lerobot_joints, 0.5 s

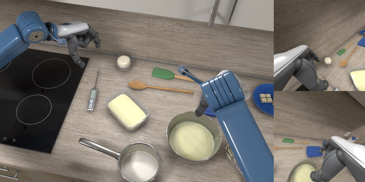R joints 92 10 -78 86 -117 79 -115, 778 184 268, -6 14 -99, 97 23 -3, 59, tips 22 11 177, 21 121 178, 9 62 105, -14 57 94, -30 55 85. L joints -32 65 53 118 67 -71 38, 566 655 197, 21 -22 -95, -89 -44 -10, 59, tips 22 -11 177, 21 -121 178, 9 -62 106, -14 -57 94, -30 -55 85. Torso joints 409. Camera 309 -103 1056, 30 48 -82, 84 -54 0
{"right_j1.pos": 91.8, "right_j2.pos": 10.4, "right_j3.pos": -77.8, "right_j4.pos": 86.3, "right_j5.pos": -117.0, "right_j6.pos": 79.1, "right_j7.pos": -114.7, "right_grip.pos": 43, "right_thumb_x.pos": 21.6, "right_thumb_y.pos": 10.8, "right_thumb_z.pos": 176.8, "right_index_x.pos": 21.4, "right_index_y.pos": 121.0, "right_index_z.pos": 178.2, "right_middle_x.pos": 8.5, "right_middle_y.pos": 61.7, "right_middle_z.pos": 105.3, "right_ring_x.pos": -13.8, "right_ring_y.pos": 56.8, "right_ring_z.pos": 93.8, "right_little_x.pos": -30.3, "right_little_y.pos": 55.1, "right_little_z.pos": 84.6, "left_j1.pos": -32.1, "left_j2.pos": 64.8, "left_j3.pos": 52.9, "left_j4.pos": 118.1, "left_j5.pos": 66.8, "left_j6.pos": -71.2, "left_j7.pos": 38.1, "left_grip.pos": 44, "left_thumb_x.pos": 21.7, "left_thumb_y.pos": -10.8, "left_thumb_z.pos": 176.8, "left_index_x.pos": 21.4, "left_index_y.pos": -121.1, "left_index_z.pos": 178.2, "left_middle_x.pos": 8.5, "left_middle_y.pos": -61.9, "left_middle_z.pos": 105.7, "left_ring_x.pos": -14.2, "left_ring_y.pos": -56.7, "left_ring_z.pos": 94.1, "left_little_x.pos": -30.5, "left_little_y.pos": -55.5, "left_little_z.pos": 84.8, "t1.pos": 409.4}

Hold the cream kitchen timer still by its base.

{"right_j1.pos": 87.6, "right_j2.pos": 6.6, "right_j3.pos": -76.5, "right_j4.pos": 81.5, "right_j5.pos": -114.4, "right_j6.pos": 69.6, "right_j7.pos": -122.2, "right_grip.pos": 32, "right_thumb_x.pos": 21.6, "right_thumb_y.pos": 21.8, "right_thumb_z.pos": 176.8, "right_index_x.pos": 21.4, "right_index_y.pos": 110.0, "right_index_z.pos": 178.3, "right_middle_x.pos": 8.6, "right_middle_y.pos": 61.7, "right_middle_z.pos": 105.2, "right_ring_x.pos": -14.3, "right_ring_y.pos": 56.8, "right_ring_z.pos": 93.4, "right_little_x.pos": -30.0, "right_little_y.pos": 55.1, "right_little_z.pos": 84.4, "left_j1.pos": -27.9, "left_j2.pos": 62.1, "left_j3.pos": 44.9, "left_j4.pos": 118.7, "left_j5.pos": 53.9, "left_j6.pos": -65.9, "left_j7.pos": 61.8, "left_grip.pos": 35, "left_thumb_x.pos": 21.7, "left_thumb_y.pos": -19.8, "left_thumb_z.pos": 176.8, "left_index_x.pos": 21.4, "left_index_y.pos": -110.5, "left_index_z.pos": 178.1, "left_middle_x.pos": 9.5, "left_middle_y.pos": -61.9, "left_middle_z.pos": 105.7, "left_ring_x.pos": -14.2, "left_ring_y.pos": -57.7, "left_ring_z.pos": 94.1, "left_little_x.pos": -29.5, "left_little_y.pos": -55.5, "left_little_z.pos": 84.8, "t1.pos": 409.3}
